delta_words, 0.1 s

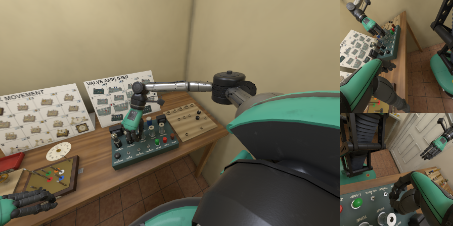R -144 445 319, 1 100 0, -39 0 -92, 17, tips 15 31 124, 23 63 125, 6 63 124, -10 43 56, -22 42 51. L -379 427 17, 0 100 0, -62 0 -79, 96, tips 15 12 123, 21 -106 124, 4 -106 125, -13 -107 122, -28 -104 102. Base. Head -37 42. Camera 589, 1 68 73, 100 -1 0

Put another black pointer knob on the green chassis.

R left 39 down 14 near 30 ccw 6 tipleft 1 close 15t502523491i498487495m500489495r500500500l500500500 L right 0 B500500500
